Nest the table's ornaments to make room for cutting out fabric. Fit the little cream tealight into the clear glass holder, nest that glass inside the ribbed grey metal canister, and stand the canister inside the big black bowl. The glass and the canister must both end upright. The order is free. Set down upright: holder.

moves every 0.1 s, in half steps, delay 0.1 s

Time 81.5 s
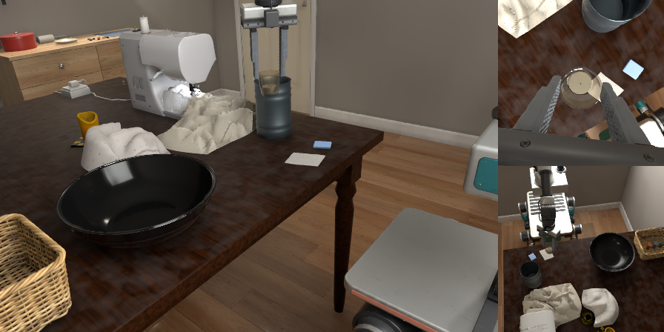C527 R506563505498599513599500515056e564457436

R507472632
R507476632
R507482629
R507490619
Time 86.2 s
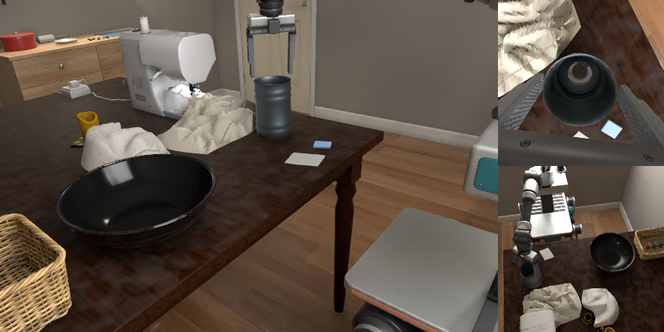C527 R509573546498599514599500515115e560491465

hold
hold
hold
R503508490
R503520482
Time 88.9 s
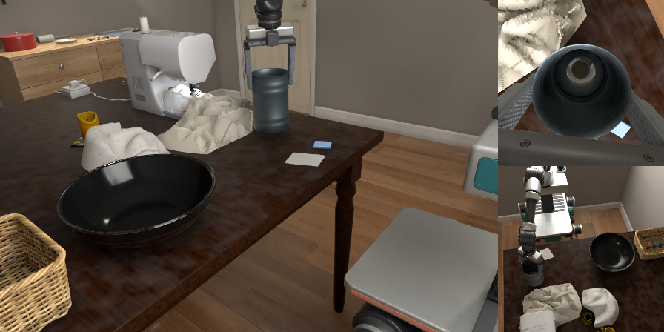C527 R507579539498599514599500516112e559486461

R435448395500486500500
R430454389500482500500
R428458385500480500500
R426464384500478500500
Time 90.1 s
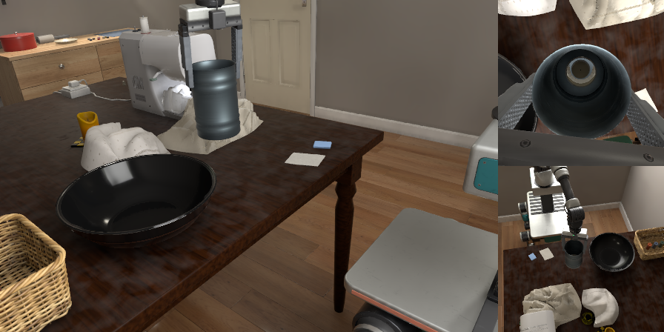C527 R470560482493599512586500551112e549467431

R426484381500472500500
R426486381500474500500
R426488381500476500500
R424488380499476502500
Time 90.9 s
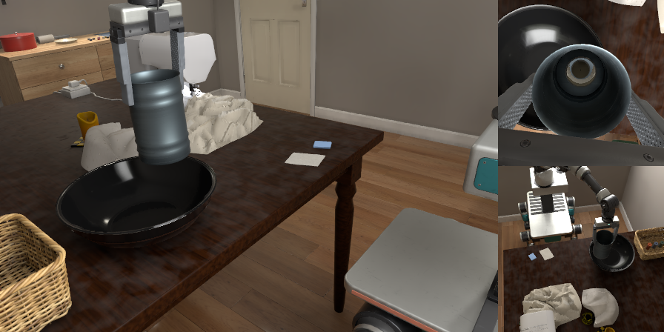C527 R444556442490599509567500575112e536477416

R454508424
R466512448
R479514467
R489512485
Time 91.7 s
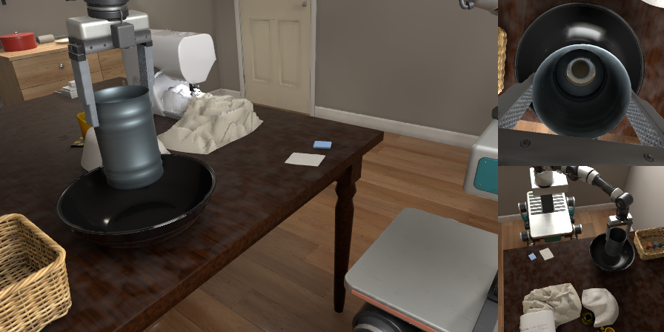C527 R433559426489599509563500577112e528490409

R500524500
R500548500
R500568500
R502586501
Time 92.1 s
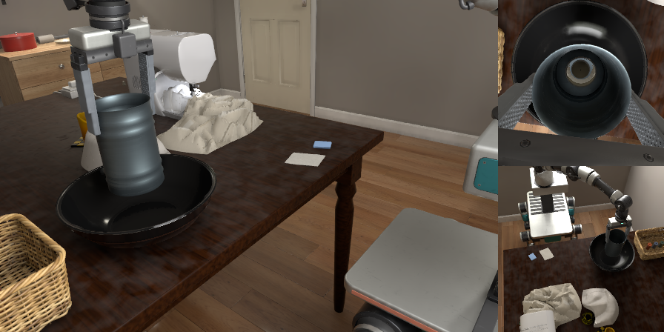C527 R433564426489599509563500577112e528491409

R502594501
R500584500
R500568500
R500546500
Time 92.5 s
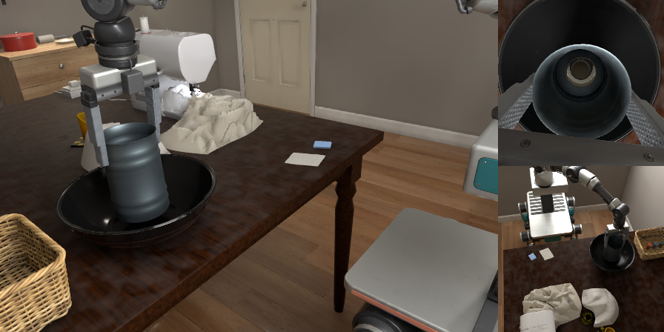C527 R433580426489599509563500577112e527494409

R501528498
R500512500
R500506500500500500516
hold
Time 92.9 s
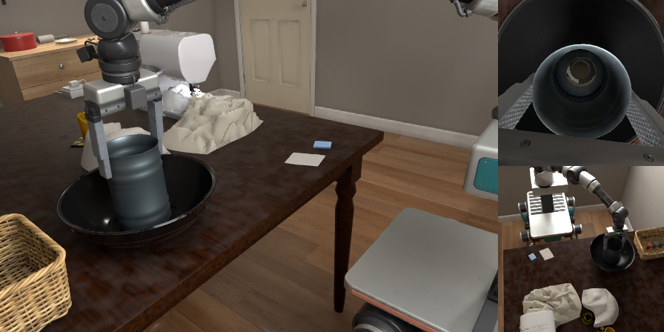C527 R433585426489599509563500577112e526496409

hold
hold
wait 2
R501488498
R500472500
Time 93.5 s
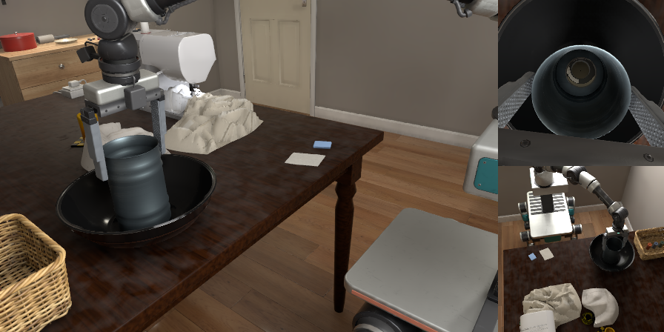C527 R433585426489599509563500577128e526496409

R500446500
R503426500
R512412497
R528410496
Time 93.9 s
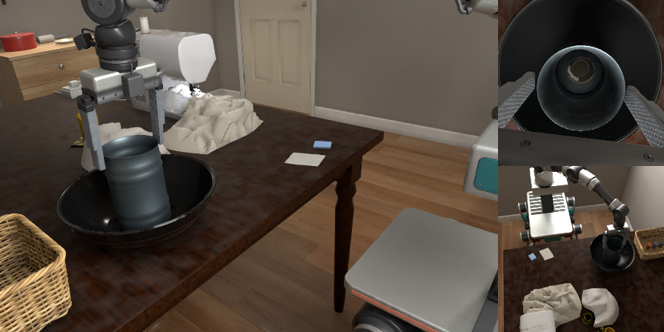C527 R433578426489599509563500577128e527493409

R545420493
R560434492e553398502
R558452493
R545468493
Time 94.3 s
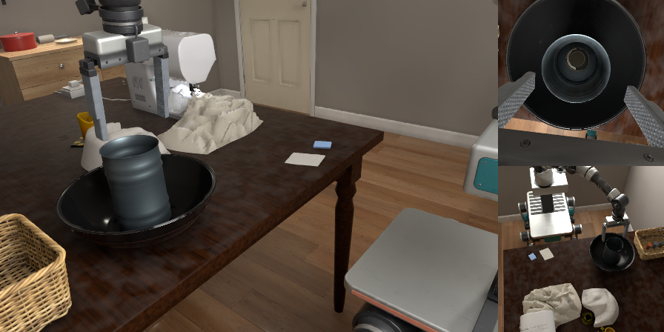C527 R440564425489599509563500577128e534479408

R525484496
hold
hold
R500500500
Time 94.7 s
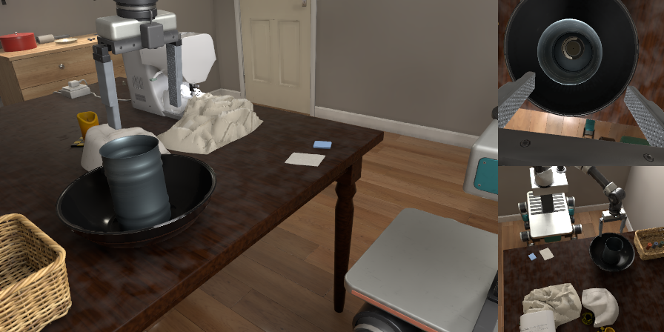C527 R446559424489599509563500577128e539471409

hold
hold
hold
hold
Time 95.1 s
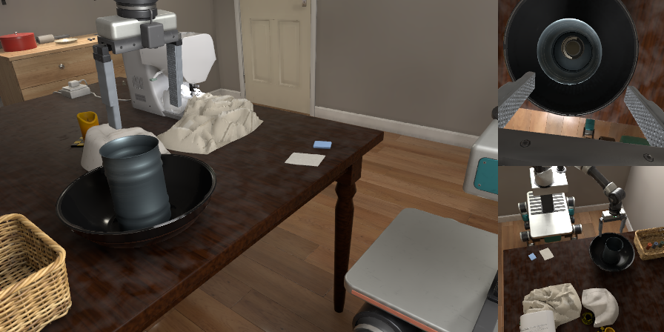C527 R446559424489599509563500577128e539471409

hold
hold
hold
hold
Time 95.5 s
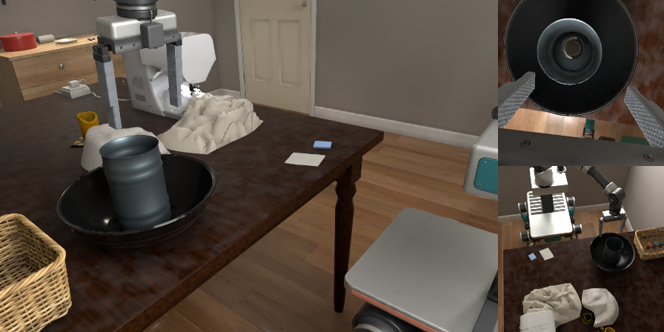C527 R446559424489599509563500577128e539471409

done
